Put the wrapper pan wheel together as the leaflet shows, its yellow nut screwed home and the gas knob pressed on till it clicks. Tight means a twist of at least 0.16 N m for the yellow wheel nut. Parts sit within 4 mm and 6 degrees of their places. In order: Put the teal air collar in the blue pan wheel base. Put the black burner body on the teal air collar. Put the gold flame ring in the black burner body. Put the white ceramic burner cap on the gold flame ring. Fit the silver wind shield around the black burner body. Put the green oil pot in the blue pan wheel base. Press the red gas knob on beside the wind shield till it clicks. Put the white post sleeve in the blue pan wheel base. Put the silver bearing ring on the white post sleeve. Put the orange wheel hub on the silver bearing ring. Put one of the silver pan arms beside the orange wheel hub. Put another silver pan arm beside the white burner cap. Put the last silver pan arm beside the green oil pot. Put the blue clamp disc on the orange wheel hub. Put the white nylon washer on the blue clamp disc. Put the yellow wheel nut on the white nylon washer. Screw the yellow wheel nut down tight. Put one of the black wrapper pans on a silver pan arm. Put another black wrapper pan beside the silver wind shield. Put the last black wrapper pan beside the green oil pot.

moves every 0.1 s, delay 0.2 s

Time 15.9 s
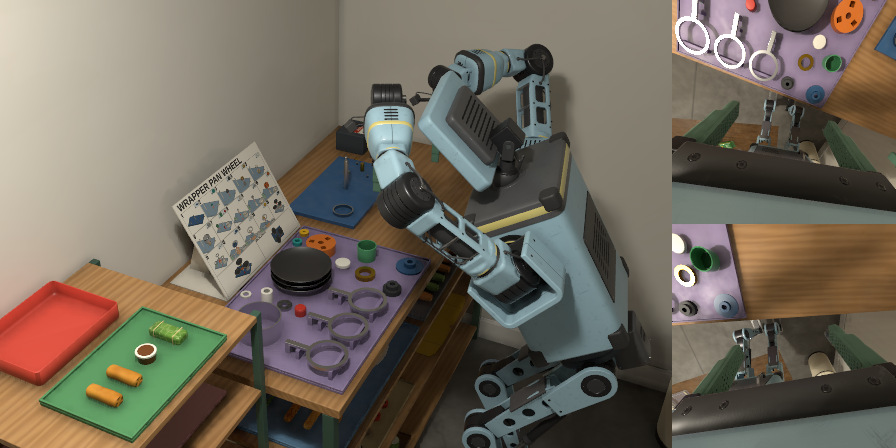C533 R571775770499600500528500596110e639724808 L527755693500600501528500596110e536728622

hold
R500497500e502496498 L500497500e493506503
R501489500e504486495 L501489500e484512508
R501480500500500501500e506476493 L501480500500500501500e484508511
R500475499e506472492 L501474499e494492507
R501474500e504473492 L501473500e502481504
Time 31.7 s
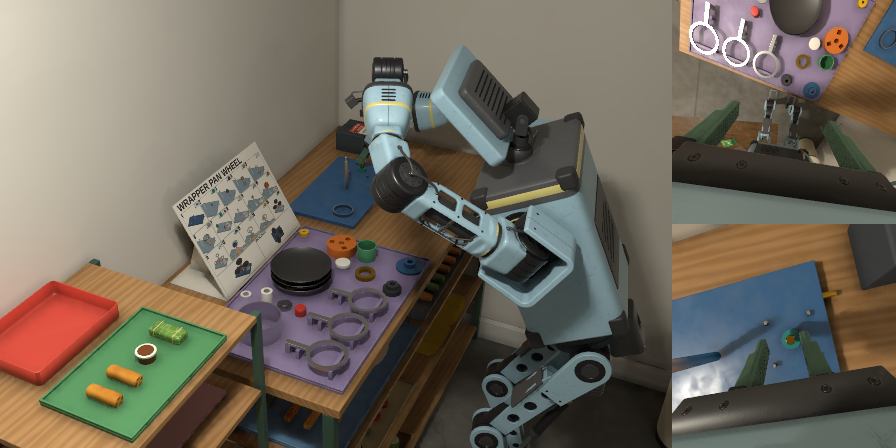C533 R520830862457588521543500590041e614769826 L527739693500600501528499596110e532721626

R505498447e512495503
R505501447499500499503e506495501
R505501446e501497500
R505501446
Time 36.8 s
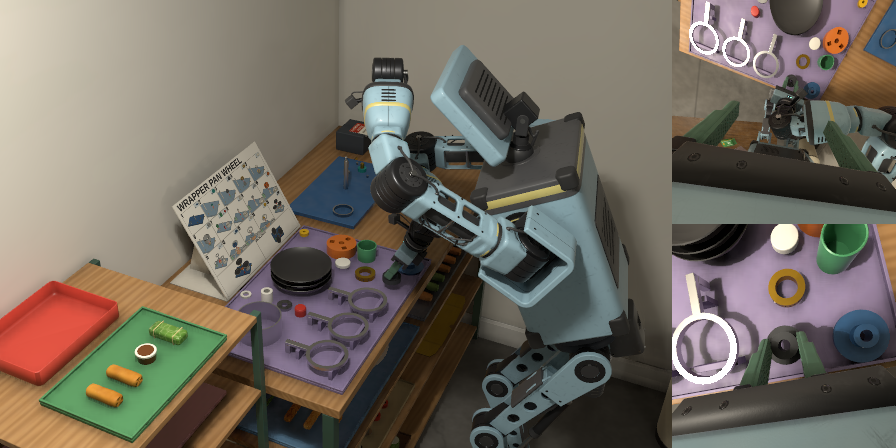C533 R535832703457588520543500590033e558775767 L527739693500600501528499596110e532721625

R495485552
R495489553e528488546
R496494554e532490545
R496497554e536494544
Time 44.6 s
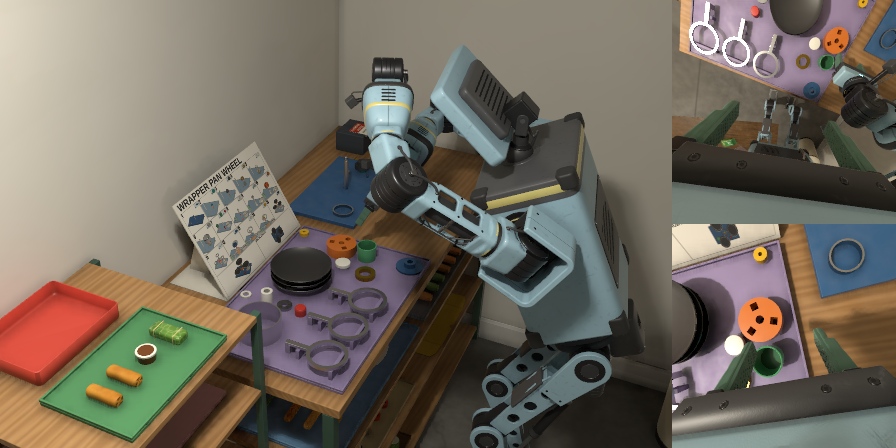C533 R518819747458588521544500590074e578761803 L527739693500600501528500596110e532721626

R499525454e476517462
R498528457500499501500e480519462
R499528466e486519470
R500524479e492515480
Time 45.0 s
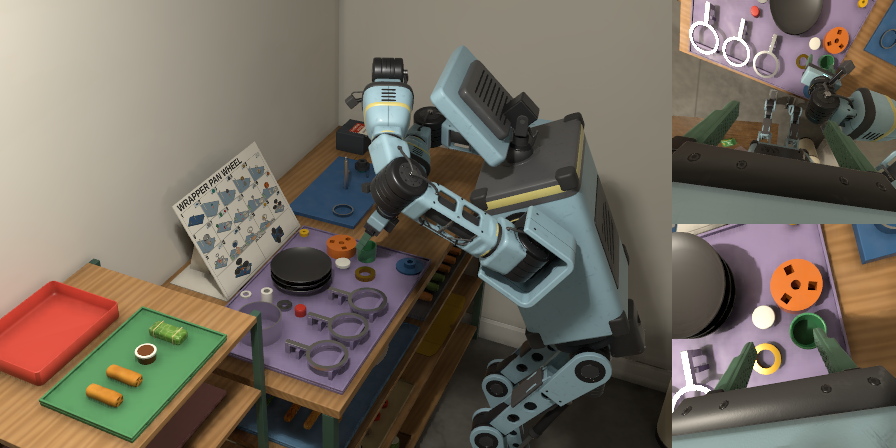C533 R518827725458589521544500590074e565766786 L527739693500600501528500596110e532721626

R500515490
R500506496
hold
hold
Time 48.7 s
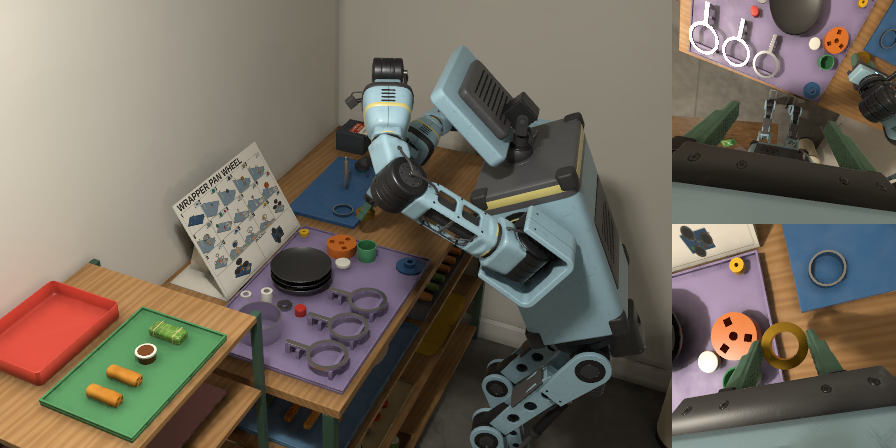C533 R518823766458588520543500590056e588763813 L527739693500600501528499596110e532721626

R501500552e531500516
R501501552e531501515
R501501552e526501511
R501501552e524501509
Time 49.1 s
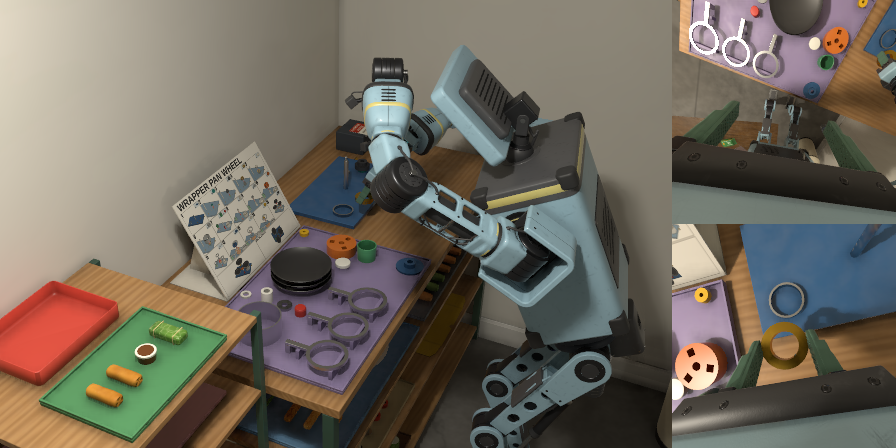C533 R518824787458588520543500590056e603763822 L527739693500600501528499596110e532721625

R501500552e521501507
R501501552e519501506
R501502552500500501500e517502505
R501501552e511502503
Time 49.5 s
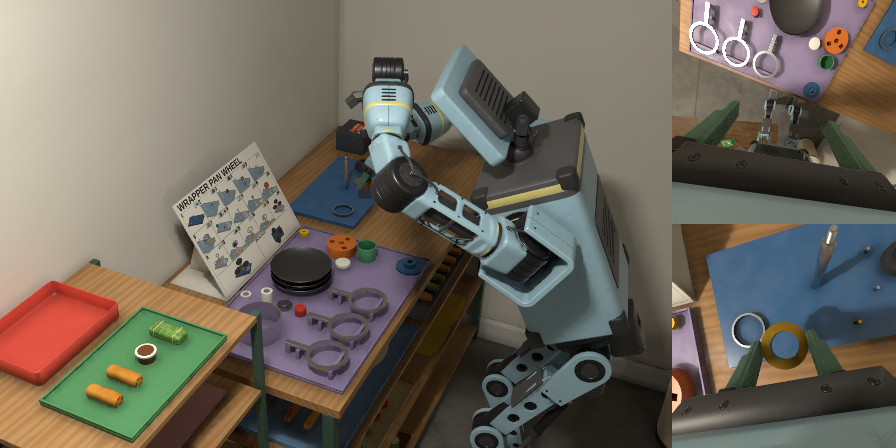C533 R519824812458588521543499590056e613764826 L527739693500600501528499596110e532721625

R501500552e508501502
R501501553e504501501
R501502552
R500500552
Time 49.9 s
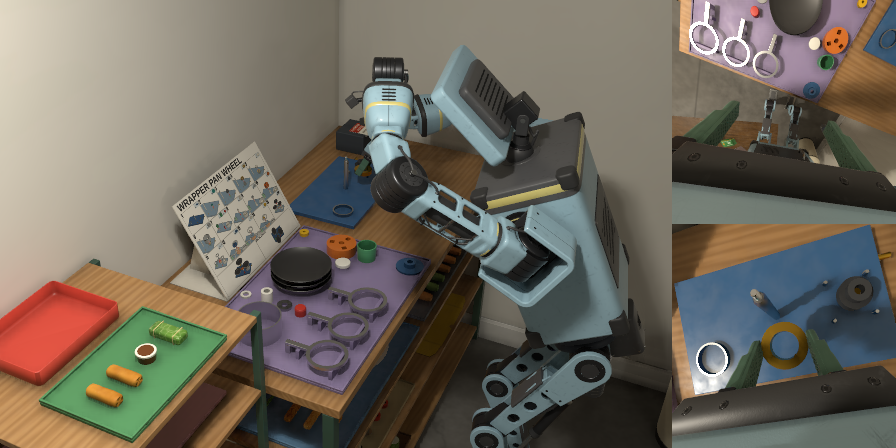C533 R519825835458588520543500590056e618765827 L527739693500600501528500596110e532721625

R501502550
R501502547
R501505535
R500507522
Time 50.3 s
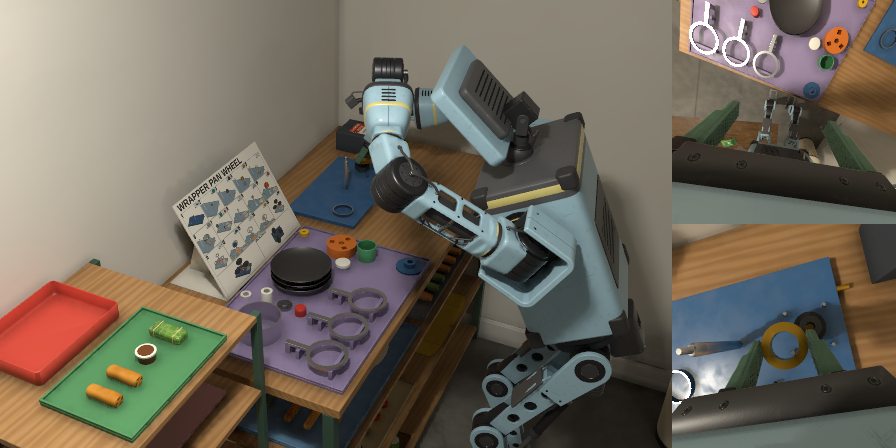C533 R519826855458588520543500590056e617766827 L527739693500600501528500596110e532721625

R500505510
hold
hold
hold
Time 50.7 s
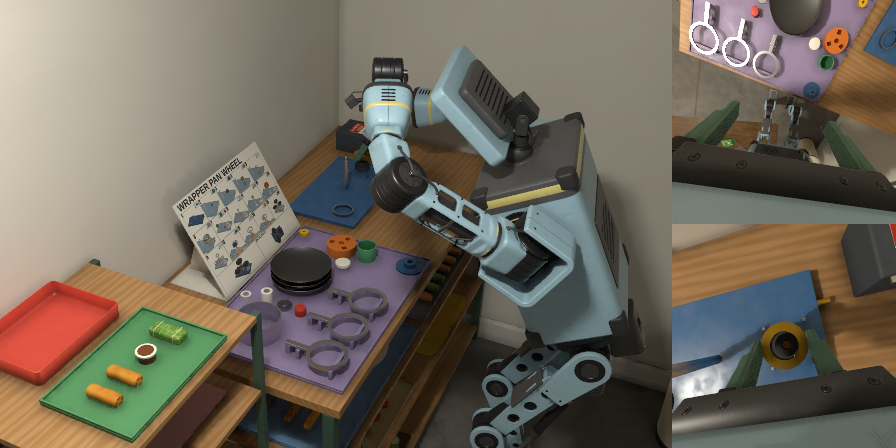C533 R519829866458588521543500590056e613769826 L527739693500600501528500596110e532721625

hold
R500502500
R500504500
R500505499
R501505499
R501505500
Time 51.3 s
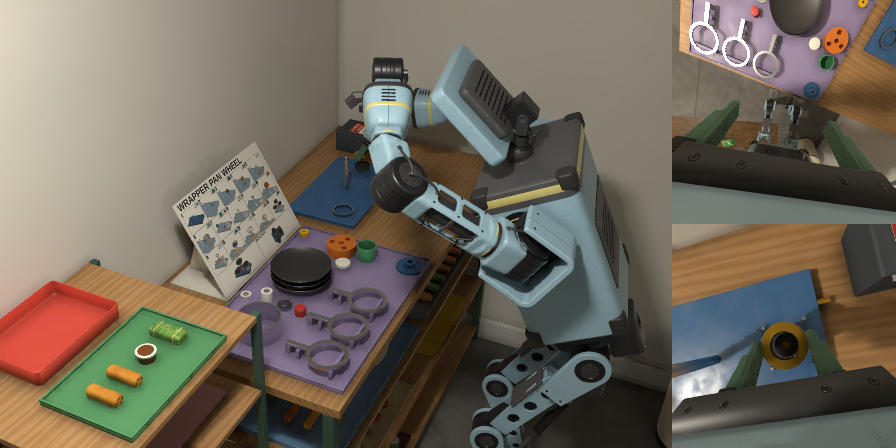C533 R519829866458588521543500590056e613769826 L527739693500600501528500596110e532721625

R501505501
R500505500
R500505499
R500505499
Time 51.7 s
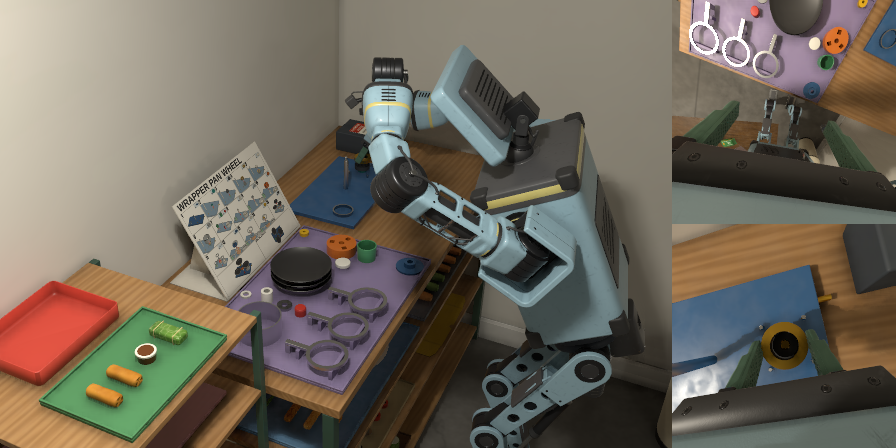C533 R519832866458588521543500590056e613770826 L527739693500600501528500596110e532721625

R500505500
R500505500e497499500
R500504500
R500502500
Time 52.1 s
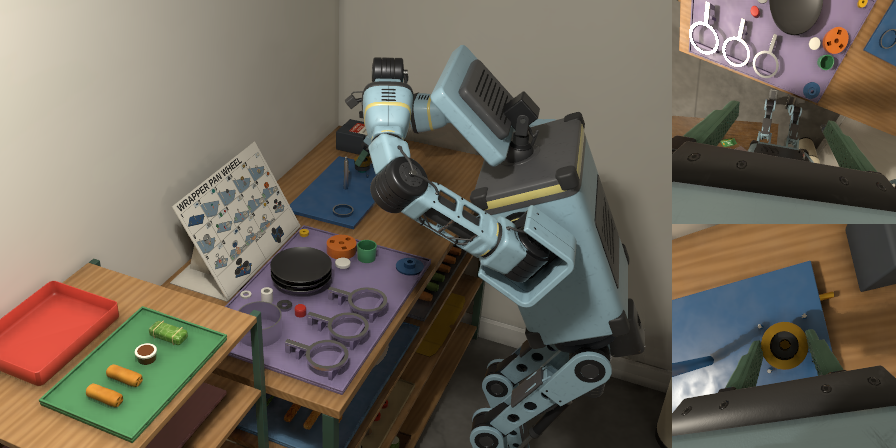C533 R519835866458588521543500590056e613771826 L527739693500600501528500596110e532721625

hold
hold
R500501500500500500513
hold
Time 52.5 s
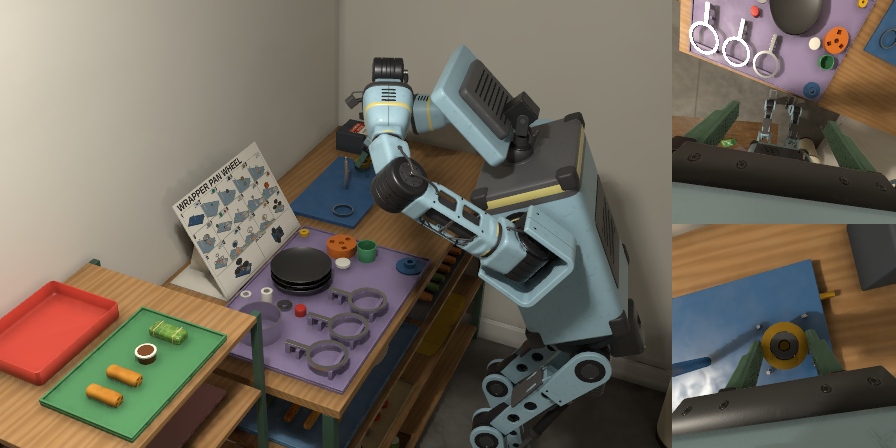C533 R519836866458588521543500590056e612771825 L527739693500600501528499596110e532721625

hold
hold
R500498499
R501491497
R502484491500501500500
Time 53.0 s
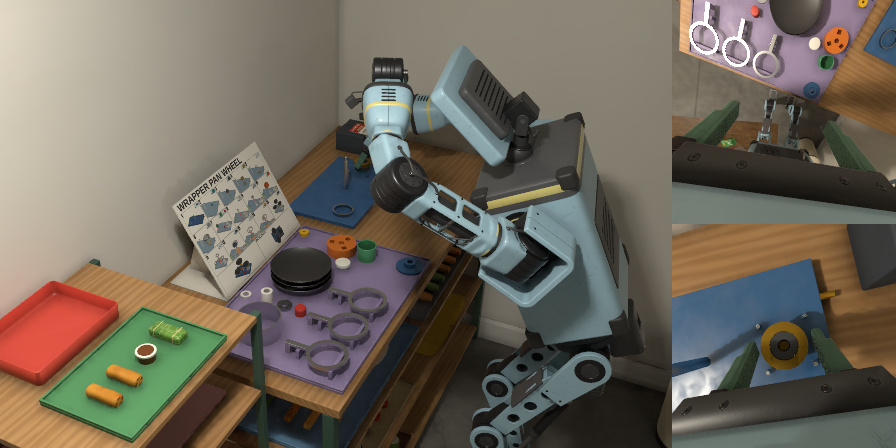C533 R519836866458588521543499590069e612771825 L527739693500600501528500596110e532721625

R505485474499503500500
R508491457499504500500
R509495448500505499500
R507497446500506499497e510493502
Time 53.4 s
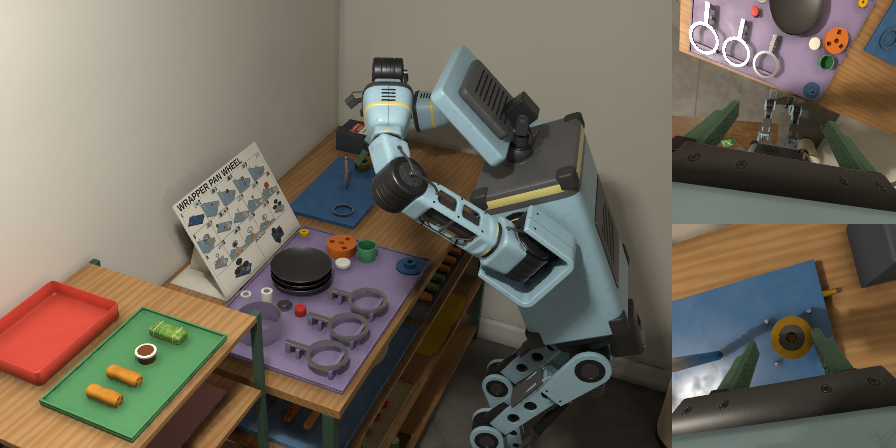C533 R520831861458588521545500589069e616768827 L527739693500600501528500596110e532721625

R504498445500506500500e504494501
R502499445500506500497e495497499
R502500445499506499500e490499498
R500499445499505500497e484498496
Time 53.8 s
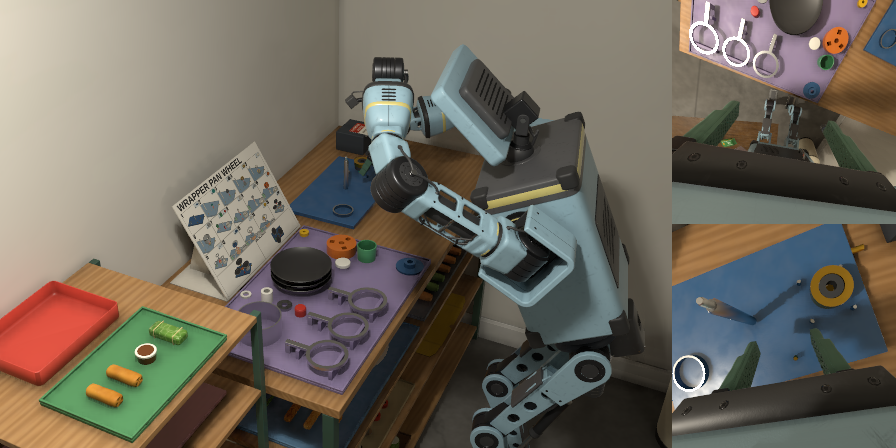C533 R523829838460588525552500585066e622766828 L527739693500600501528499596110e532721625

R501502445500505499500
R499500445500506500500
R497501445500506499500
R495499446500505500496e464499486
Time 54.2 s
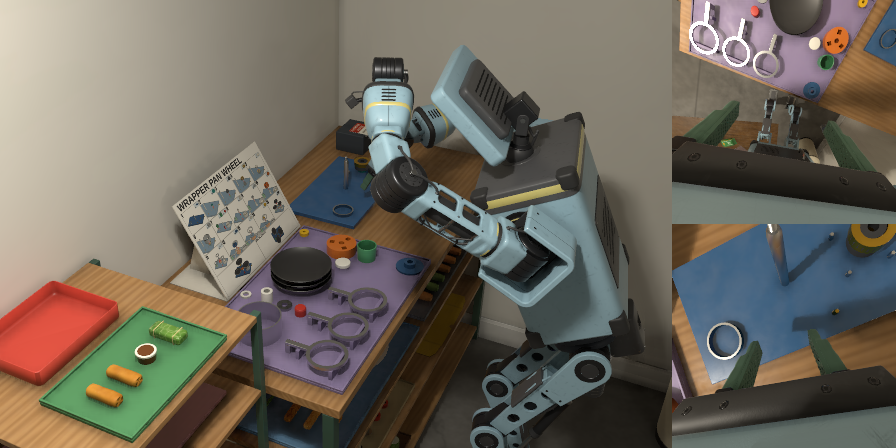C533 R524829814462588528559500581060e615765827 L527739693500600501528500596110e532720625

R493500446500505500500e460498482
R491500447500506500500e459500479
R489500447499506500500e457502474
R487500447499506500500e457502470
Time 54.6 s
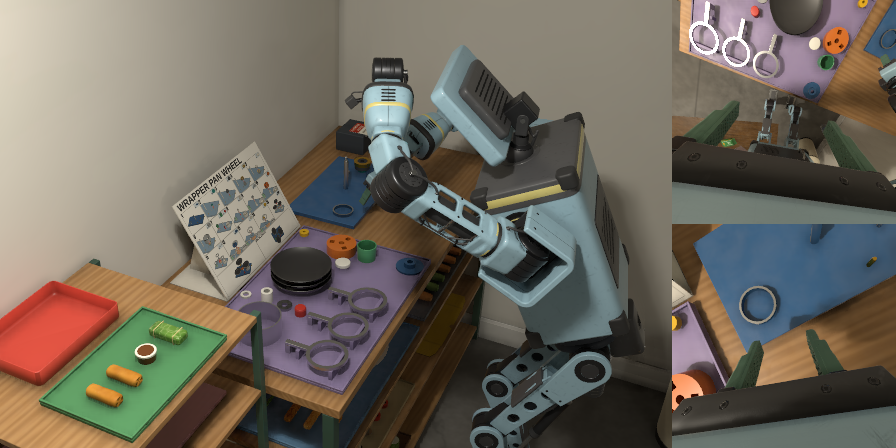C533 R522829790465588532566500575056e601765821 L527739693500600501528500596110e532721626

R485500448500506499500e457503466
R483500448500505500497e459503462
R482501449500505500500e462504459
R480500449500505500500e465504456
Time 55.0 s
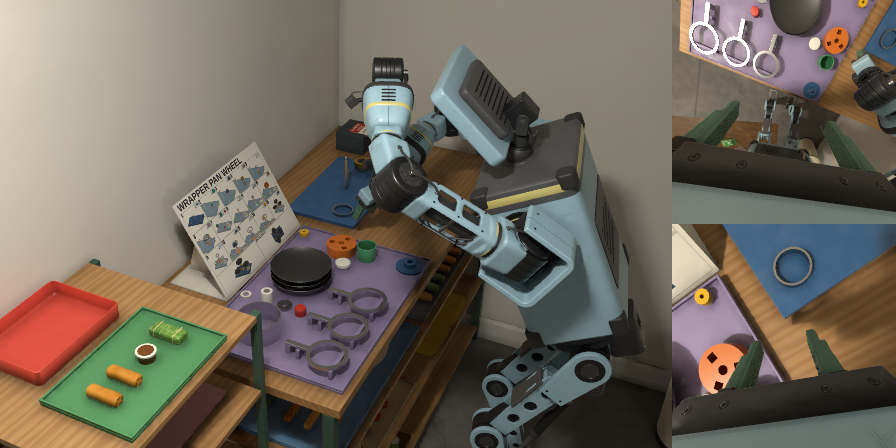C533 R518829769467588534572500569056e582766808 L527739693500600501528500596110e532721626

R480501449500505500500e468505453
R480501449500506500500e471505449
R481503451500506500500e476506449
R483508456500505501500e482508453
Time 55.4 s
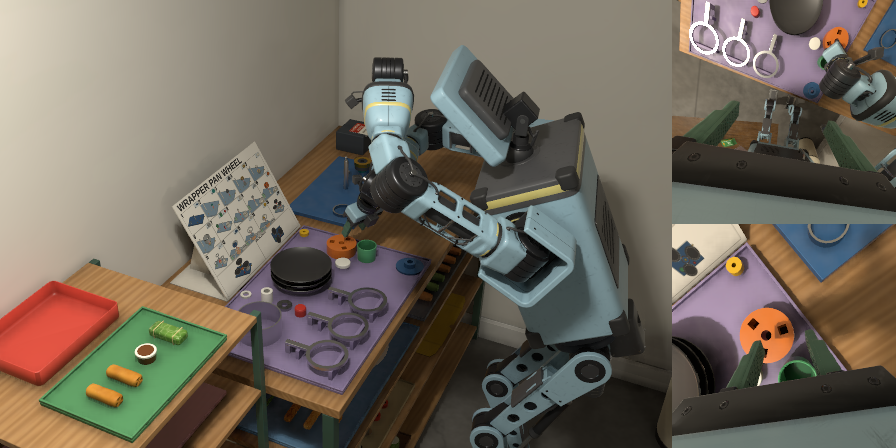C533 R509829744471588537578500563053e566768788 L527739693500600501528500596110e532721626

R489515474
R496519492
R500514501
hold
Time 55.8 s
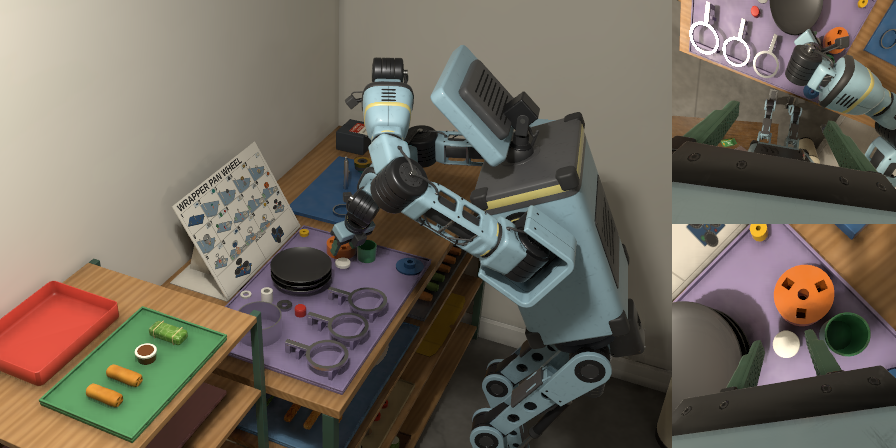C533 R502833726474588539583500556053e559772769 L527739693500600501528500596110e532721625

R500500500500500500500
hold
R500501500
R500506500
